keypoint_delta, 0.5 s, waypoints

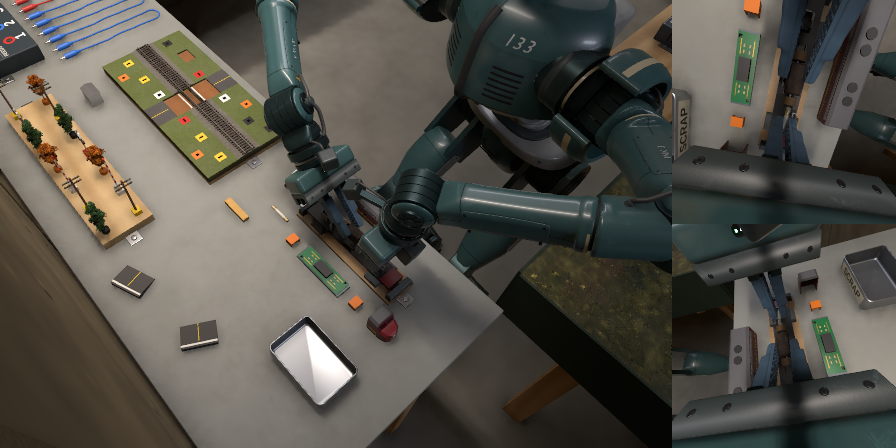R 49 726 461, 48 71 -52, -73 0 -68, 17. L 99 739 407, -12 98 13, 74 0 67, 5. Camera 789, 3 84 54, 100 -4 0

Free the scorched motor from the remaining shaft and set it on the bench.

R500500500496500496503500503 L505484494503500503496500497
